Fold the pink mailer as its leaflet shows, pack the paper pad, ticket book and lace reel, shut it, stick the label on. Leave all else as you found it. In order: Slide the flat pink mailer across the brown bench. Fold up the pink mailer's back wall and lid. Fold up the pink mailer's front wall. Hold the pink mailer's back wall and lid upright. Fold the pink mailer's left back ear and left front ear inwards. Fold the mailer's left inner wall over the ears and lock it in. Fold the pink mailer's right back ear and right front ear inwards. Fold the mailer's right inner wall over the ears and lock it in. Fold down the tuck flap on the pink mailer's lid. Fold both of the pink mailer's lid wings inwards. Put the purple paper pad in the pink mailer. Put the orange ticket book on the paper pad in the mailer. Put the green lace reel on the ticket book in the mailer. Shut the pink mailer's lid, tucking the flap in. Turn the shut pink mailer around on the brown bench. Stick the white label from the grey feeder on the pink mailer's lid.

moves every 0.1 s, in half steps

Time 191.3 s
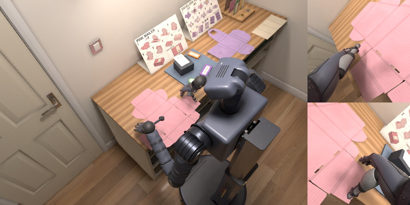C555 R529831487513599490422517561096t515488623i521606624m504606626r487607622l472604602e622783485 L459831419510598486558483420029t558397575i526359601m504347602r483356598l461381590e500811341

Rt533524502i501513494m500509499r500503499 Lt496498499l499496495
Rt556554489i503523488m500522494r499512496l498504497
Rt552579469i505533476m500532488r497524488l494507495
Rt514586454i504524481m500530484r496527484l491513489
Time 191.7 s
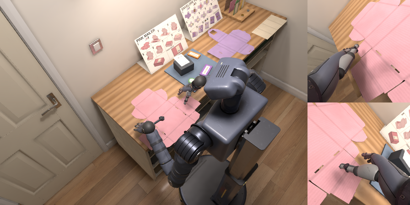C555 R529831487513599490422517561065t579554604i525632609m504635617r485626614l468607600e622783485 L459831419510598486558483420028t555396574i526359601m504347602r482355597l461380589e500811341

Rt486563463i503515486m500523484l491515486
Rt479533480i501506494m500513489r498510492l494511489
Rt490511493i501503496m501507494r499508492
Rt492505498i500503496m501503497r499506493l498504496
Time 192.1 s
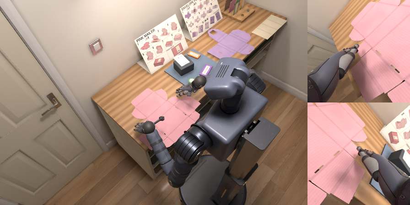C555 R529831487513599490422517561031t560601575i526641600m504653602r483642600l462618591e622783485 L459831419510598486558483420028t556396574i526359601m504347602r482355597l461380589e500811341

R506502475500496503500l498505494 L492502501504506501500
R514506431503492507500t496502499i500503496m500502498l499504495 L477508506511520498500
R521508397504490508500m500502498 L464512506517532497500
R522508388506488509500m500502497e522520469 L458512507518534498500
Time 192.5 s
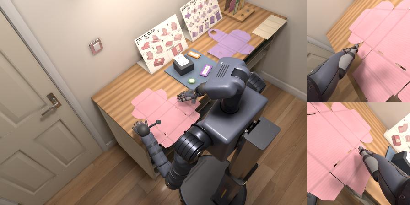C555 R532833471509599493418512557029t555604574i526641600m505654601r482645597l461620589e626785481 L453833420510599493544489411028t556396574i526359601m504347602r482355597l461380589e496810338

R522508388506488509500 L460514509518534498500
R522510391504488508500 L460514511519534497500
R523510390504488508500m500501498 L459512510519534497500
R523510390504488508500m500502497 L460512509518534498500e464486502
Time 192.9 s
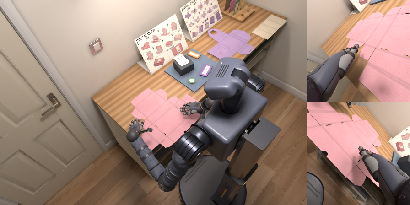C555 R537835448503600498413504549027t555604574i526641600m505651605r482645597l461620589e630791472 L444836423512599504519501402028t556396574i526359601m504347602r482355597l461380589e487807335

R522508388504488508500 L460514509518534498500e466486510
R522508391506488509500 L460514509517534497500e463486515
R521522403504490508500m500503497 L460512509517534497500
R517542419503490507500 L460514511518534498500
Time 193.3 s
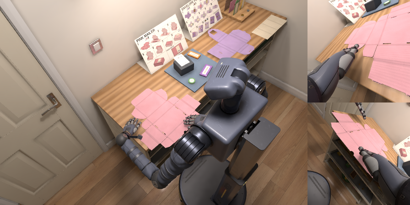C555 R541838426497600501409497542028t555604574i526641600m505653604r482645597l461620589e634797459 L436839425516598513494514401028t556396574i526359601m504347602r482355597l461380589e479803338

R511544446502494504500m500503496 L459514510518534498500
R504524476m500502497 L459514510517534497500
R501514496m500500499e498500503 L459514510517534497500
R500522500m500499501 L459516510518534498500
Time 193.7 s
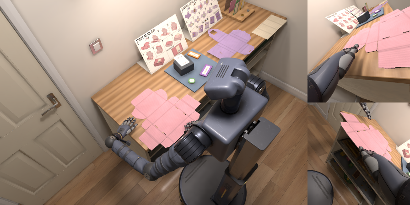C555 R542844421496600502409495540029t556604574i526641600m505654601r482645597l461620589e635799454 L427842428522595521470528409028t556396574i526359601m504347602r482355597l461380589e469798347

R500532503 L468528514517530497500
R500532500 L482546522513524499500
R502528501 L501550530508516499500
L524532539503508500500
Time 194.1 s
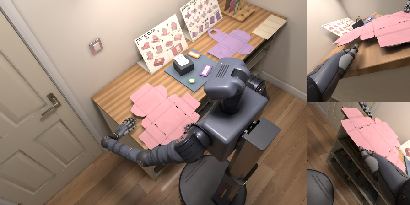C555 R542850421496600502409495540029t556604574i526641600m505654601r482645597l461620589e635799454 L425850434528592526457536417028t556396574i526359601m504347602r482355597l461380589e461790363

L538512546
R500500500 L544502548
Rm499498502 L543498550
L545500551
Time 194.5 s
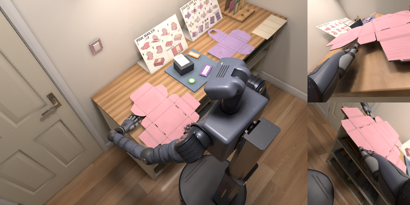C555 R542850421495600502409495540029t556604574i526641600m504654601r482645597l461620589e635798454 L434851444527593525456535417028t556396574i526359601m504347602r482355597l461380589e465793367

R496486502 L537500545
R488454504500502500500 L520500524
R467434509500508500500
R437448517500516500500m500501500e438534484
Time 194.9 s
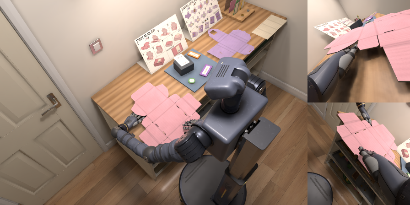C555 R537841422495600502410495544028t556604574i526641600m504653603r482645597l461620589e632800453 L438851449527593525457535417028t556396574i526359601m504347602r482355597l461380589e468794369

R415470524500522500500e414542477
R407482528500524500500e406540471
R407486528500524500500m500501498e404534470
R410488525500522500500
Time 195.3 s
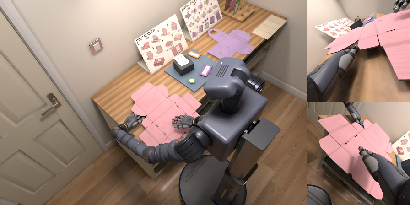C555 R517837428496600502420495559028t556604574i526641600m504653603r482645597l461620589e613809448 L438851449527593526457536417028t556396574i526359601m504347602r482355597l461380589e468794369

R409496519500518500500 Lm500499499
R407512511m500501498 L500500500
R422526504m500502497
R458532500
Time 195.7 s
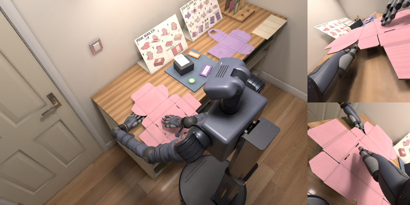C555 R500840430497600503423496564027t556604574i526641600m504651605r482645597l461620589e595811442 L438851449527593526457536417028t556396574i526359601m504346601r482355597l461380589e468794369

R490534500m500503497 Lm500500501
R503534500m501502497e508500506
R503536500m501501498
R502538501i501502498m502499501
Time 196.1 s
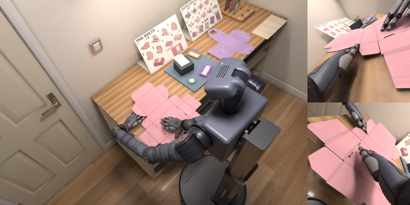C555 R499847430495600504423493564031t556604574i526643598m503656598r482645597l461620588e595811443 L438851449527593525457535417028t556396574i526360602m504346602r482355597l461380589e468794369

R503542500i501502498m502497503 Li501496494
R503546500i501501498r500499502
R506548499m502496505r500499502 Li502495493
Ri502499501m503492510r501496506l499502497 Li503495493
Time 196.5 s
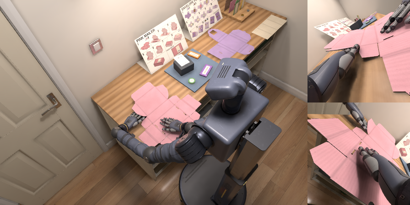C555 R499850430489599508424487564035t556604574i526648591m503660592r482650591l461622587e597811441 L439850448527593525457535417028t556396574i525359600m504346602r482355597l461380589e468794369

R505534503i502498503m503490512r501495507l499502497 Li503496493
R505532503i502497503m503489513r501493509 Li503496493
Ri502497503m503488514r501492509l499502497 Li502496492
Ri502496504m503487515r501492510 L502500501502500497500i502496492
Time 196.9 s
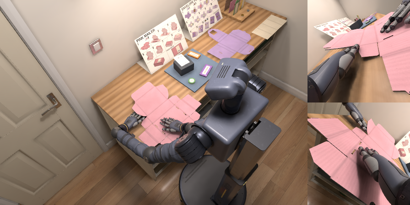C555 R498851430488599509424485564035t556604574i526647592m503659593r482649592l461622587e598812441 L439851448527593525457535417029t556396574i527357597m504346602r482355597l461380589e468794369

R504534501i502496503m504487516r501491510l499502496 L509494501506500487500i501496492
Rm504486516r500492509l499502496 L516490501509500480500i501495491
Ri502497502m504485517r500492510l499502496 L520488502510500478500i501497496
R507534500i502496504m504484518r500491510l499501496 L526490498512502476500
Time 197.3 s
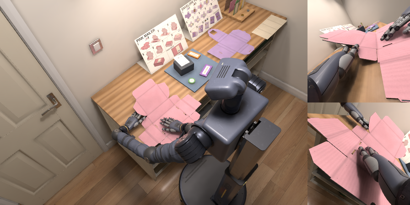C555 R498851430488599510425485564034t556604574i527647591m504659594r482649592l460622586e598812441 L443848448540586532463547420031t556396574i527354591m504346602r482355597l461380589e469795369

Ri502495505m504483519r501490511l500502495 L536492491517506475500i501499500
Ri501495506m504482520r501488513l500501498 L542494485520510478500i501500501
Ri501494506m504481521r500489512l501499502 L535492481519512484500i502501502
Ri500494507m504480521 L527486479513516492500i503501502
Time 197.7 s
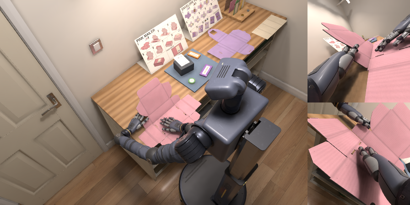C555 R498851430488599510425484564033t556604574i528646592m504659595r482648593l460623584e598812441 L452845445554575539466562429031t556396574i525354592m504346602r482355597l461380588e471797368

Ri500494507r500489512l500499502 L519484479504526501500i504501502
Ri500494508m504482519r500489512 L518484478501530506500
Rm504481520r500488513 L520486478499524504500i505503504
R508536499i500494508m504480520 L527492475499516502500
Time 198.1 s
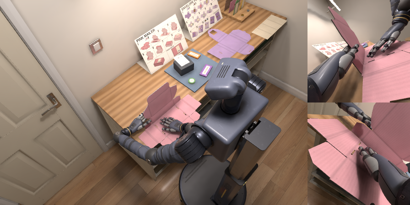C555 R498850430487599510425484564033t556604574i528645594m504658596r482647594l460623585e598812441 L457841440559575530453562437030t556396574i526355594m504346602r482355597l461380588e471797367

Rm504479521r500487514 L530498475499510502500
Ri500493508m504478521r501486514 L529504472500506503500
Ri499493508m505477522r501485515 L526508469501504506500
Ri499493508m505476522 L522512469504502508500i503502502
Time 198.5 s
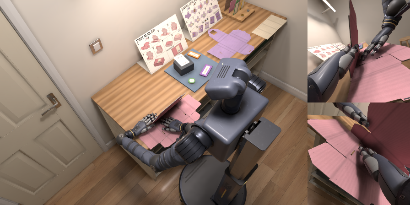C555 R498850431487599510425483564032t556604574i527644595m504656598r482646596l460623585e598812441 L463842433558577528449561439030t556396574i527356596m504346602r482355597l461380588e476802360

Ri499493508m505476522r501485515 L515520471512498511500
Ri499492509m505475522 L501516488514498508500i503502502
Ri499493508m505474522r501485514 L481496521499502494500i503502503
Rm505474522 L462484551488500486500
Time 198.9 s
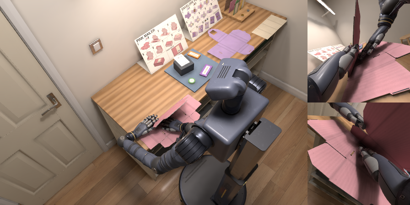C555 R498850431487599511425483564030t556604574i527643597m504655600r482645598l460623585e598811441 L462842433557576531449562441030t556396574i529357597m504346602r482355597l461379588e478803357

Rm505474522 L448496561490492490500
Rm505474522 L448512554495482497500i500501501
L460518540501474496500i499500500
Rm505474522r501487512 L462518513502472497500
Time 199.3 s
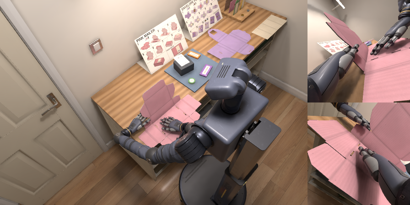C555 R498849431486598511425483564030t556604574i527643598m504654600r482644598l460623585e598812441 L453844443556574537461563433029t556396574i529358598m504346602r482355597l461379588e471797368

Ri498495506m505473522 L445510471500474503500i499499499
L426500438496478509500i498499499
Ri498494506 L422494423494482515500
Ri498495505r501488511 L439490423492488519500
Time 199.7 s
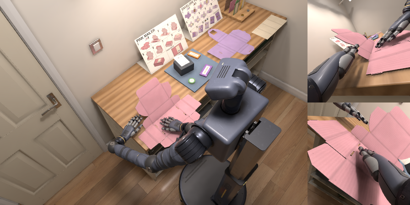C555 R498849431486598511425483564030t556604574i527643598m504654601r482644598l460623585e598811441 L438843430543579542467558425030t556396574i527357597m504346602r482355597l461379588e470798358

Ri498492508m506472523 L477476425487498525500
Ri499494505 L512462430485508529500e523514404
Ri499496504 L537456440485516529500
L548454448485520529500
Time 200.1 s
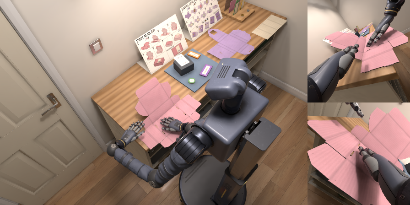C555 R498849431486598511425483564030t556604574i527643598m504655601r482644598l460623585e598811441 L442835415528591531451541423030t556396574i527357597m504346602r482355597l461379588e474801339

Rr501489510 L553454452483520527500
Ri498496504 L546462459487516522500
Rm506471523 L522480479495510511500
L502496497499504502500
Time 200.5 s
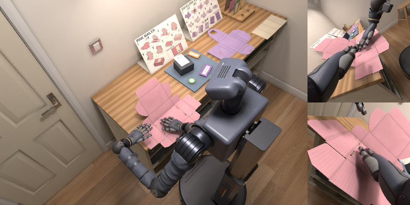C555 R498850431486598511425483564030t556604574i527643597m504655600r482644598l460623585e598811441 L450829407517596522439528426030t556396574i527357597m504346602r482355597l461379588e477800327

hold
Rm506470523r501490510
hold
Ri498497503
L493504503
L492504504
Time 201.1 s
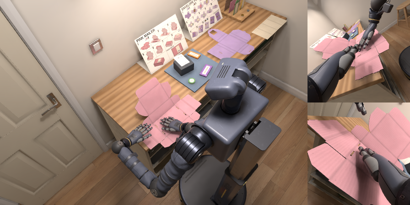C555 R498850431486598511425483564030t556604574i527643597m504655600r482644598l460623585e598811441 L449829407517596522439528426030t556396574i527357597m504346602r482355597l461379588e477800327

Ri498496504
hold
hold
Ri498496505 Lt503502501i500502502l500501500
Rm507470523r502490509 Lt518518511i498509509m500504504r500502503
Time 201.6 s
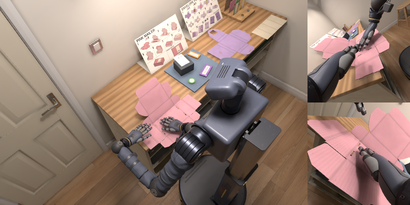C555 R498850431486598511425483564030t556604574i527643597m504655600r482644598l460623585e598811441 L449829408517596522439528426030t558398575i526358599m504346602r482355597l461381590e477800327

Ri498497504 Lt522546529i497517516m500519515r502509509l501500500
Rr501491509 Lt500574543i495532523m500534520r504524519l504504504
Rr501490510 Lt458588539i497525516m500534514r504529518l508509508
Ri498497503 Lt444570521i498515508m500525507r503526513l509511509
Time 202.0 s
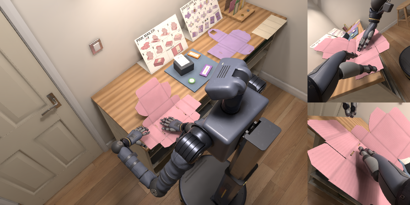C555 R498850431486598511425483564030t556604574i527643597m504655600r483644598l460623585e598811441 L449829408517596522439528426082t549484624i522390622m504384623r486383617l468389597e477800327

Rr501491510 Lt459540504i499508503m500514503r502514506
Lt480517498r501507503l503505503
Lt493508498
R506532499r501491509 Lt494502499i500499500m500504500r500504500l501503502
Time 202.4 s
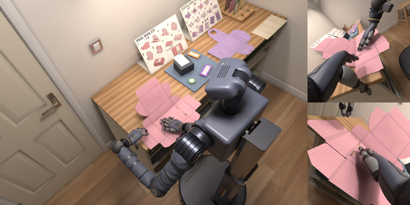C555 R498850431487599511425483564030t556604574i527643597m505655600r483645598l460623585e598811441 L449829408517596522439528426096t518511624i521398626m504393625r488393622l472396602e477800327

R498512506 Ll501503502
R490492510r500493507
R484480513i500501500m505472520r500494505e463494518 Ll500500501
R484466513i501502497m505478516r500499500e462492520 L515502518496498502500
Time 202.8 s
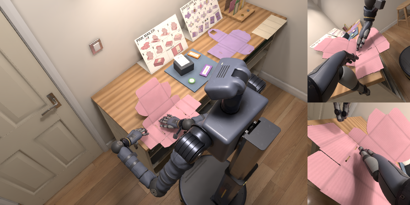C555 R495844434491599507424489565021t556604574i525642599m506638615r483636606l460623585e594811443 L449829408517596522439528426096t515511623i521397625m504396625r488396621l472398603e477800327

R490452508i502502497m504481513r499505495 L549502542492496504500l500499500
R516454491493496493500m503495504r499508492 L575502560490496508500
R556470468500496500500m498513491 L583498566489496509500
R583494455505494506500m495523483 L586498565489496509500e528520537
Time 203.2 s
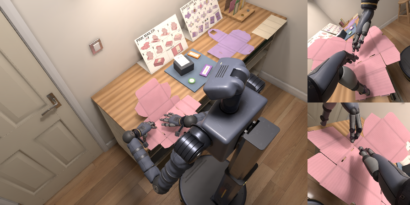C555 R502836430493600505423491563021t556604574i527643597m509636618r482644598l460623585e594811444 L464829420511598514440518422096t515511623i521396625m504396625r488396621l472397603e481803331

R588512451509490516500m495520483e597496504 L585498564489494509500e531522543
R585526455512486521500m497512488r500501499e607488514 L581502566489494509500e527520548
R581532457514482525500m499506494e605480517 L578510567489496509500e525518554
R579534457516480526500m499503497e598472517 L572522568490498508500
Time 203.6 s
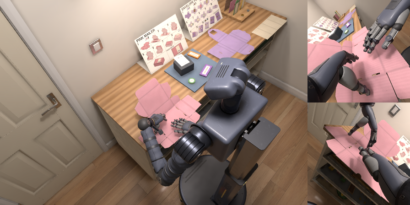C555 R519841420476596513419472552029t555604574i527643597m505653602r482645597l460623585e616809446 L481831434504600505442507419096t515511623i521396625m504396625r488396621l472397603e487807342

R579534457514482525500e589468516 L568536567490498508500
R579534457514482525500e576468514 L549542552491500509500
R577534459514482525500e564470513 L523538523
R562546467515484528500e539480507 L504532505500500500500
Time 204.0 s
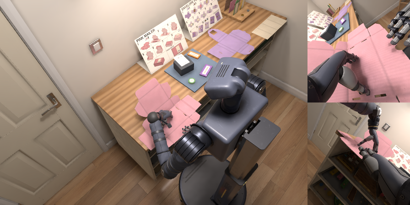C555 R535848412456588519420452537029t555604574i527643597m504653602r482645597l460623585e632802448 L489838443500600501442500419096t515510623i521396625m505397624r488396621l472397603e491809352

R534566480515490530500e507498497 L500530497
R509584494515494530500e475516487 L498534496m499499501
R489594505513498531500e449530475 Lt500499501m499498502
R477576516507498525500 L496532495
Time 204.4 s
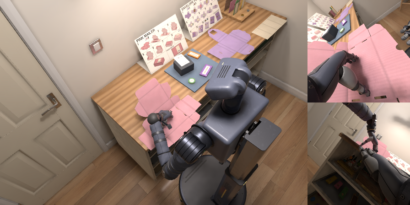C555 R536865410436573526433431528029t555604574i527643597m504653602r482645597l460623585e628804446 L490839444500600503442503418096t515512623i521397625m505398624r488396621l472397603e492809351

R471538524504500512500 Lt500497501
R471508531502500501500 Lm498496503
R473500532 Lt500497501
R481480528497500493500 Lt501496501m498496503
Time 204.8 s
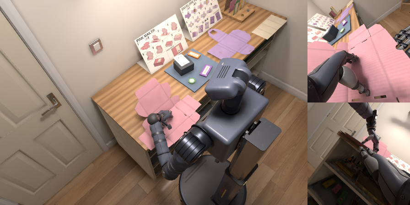C555 R530867416435571527434429527029t555604574i527643597m504653602r482645597l460623585e623806446 L490838443501600504442504418096t515511623i521396625m505398625r488396621l472397603e492809351

R495448514493502485500 Lm498495502
R503428507490500479500
R499426509490500479500
R489430519490500479500 Lt501496501m498494501
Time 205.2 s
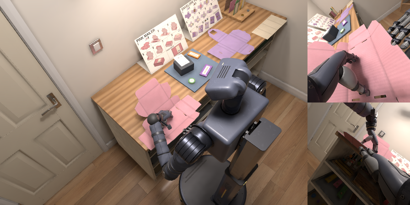C555 R531853417447582522424442531027t555604574i527643597m504649606r482642601l460623585e631802451 L489838443501600504442504419096t515511623i521396625m504398625r488396621l472397603e492809351

R483434527490500476500m500505495r500503496e509486528
R479442534489500473500m500505494r500504495e495490531 Lt501495501
R475450536489500470500e483496527 Lm497494501
R473460535488500472500m499506493r499506493e473500525
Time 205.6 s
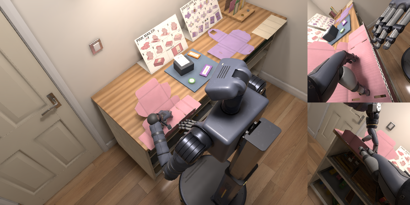C555 R529842422465593514414462535028t555604574i527643597m505651604r483642600l460623585e631799457 L489838443500600504442503419096t515511623i521396625m504397625r488396621l472397603e492809351

R473472535489500473500m499506493r499506494e464504526 Lm497493501
R476484534490500476500m499505494r498505495e461504524 Lt502495501
R477492530492502480500m500500501e463504521
R491496513m500498503r497506492e483502507
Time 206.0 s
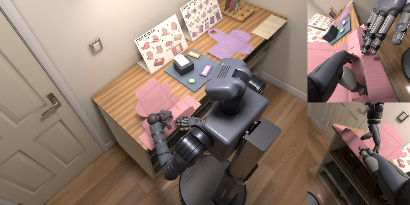C555 R525839427480598508410478537031t555604574i527643597m504656599r483646597l460623585e624800462 L489838443500600504442503419096t515510623i521396625m504396625r488396621l472397603e492809351

R514500488502500504500m500497504r497505493
R534516465507500515500m500498502r498502497
R541536455508502520500m500498502
R553526469506504516500 L498528499
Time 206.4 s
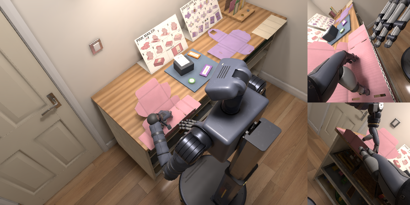C555 R532842419469594513413466536029t555604574i527643597m504653602r482649592l460623585e631800457 L489838443500600504442503419096t515510623i521396625m504396625r488396621l472397603e492809351

R570486498500510507500r498500499 L498520499
R579454533494514501500r499500499e567448527 L500516500m498494501
R579452558489514502500r501500500e568424552
R574462576485512504500r501500500e567400569 L500516500
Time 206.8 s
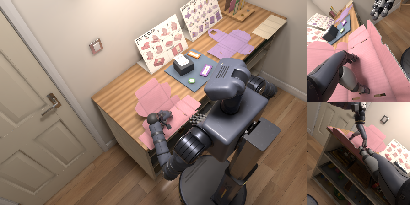C555 R549833427467594511418466545029t555604574i527643597m504653602r482646596l460623585e645789461 L489838443501600503442503419096t516507624i521396625m504396626r488396621l472397603e492809351

R569472587481512506500e563380578 Lm498494500
R556480598477512508500 Lm498495499
R539482605476512513500
R509486606475514514500 Lm498496499
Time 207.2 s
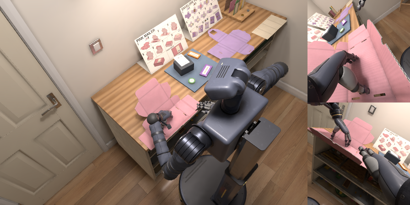C555 R559828447460592499425468558029t555604574i527643597m504653602r482645598l460623585e656762476 L489838443501600503442502419096t516507624i521396625m503394625r488396621l472397603e492809351

R472492603478518514500
R444498595480520515500 Lm499498500
R428500586482518515500
R421502582482518515500
